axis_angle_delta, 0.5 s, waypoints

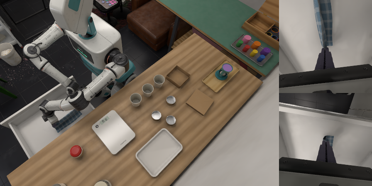R 382 46 688, 26 -1 -97, 7 100 1, 2. L 574 33 689, 26 -1 -97, 7 100 0, 2. Base. Camera 426 719 1932, -34 -29 -90, -68 73 1

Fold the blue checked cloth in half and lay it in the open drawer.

right position: -0.4 -5.9 -5.0; rotation: -0.81 0.10 -0.58 0.2; gripper: 0.1
left position: -0.5 -5.9 -5.0; rotation: -0.30 -0.86 -0.42 0.3; gripper: 0.0
base: 0.0 0.0 0.0
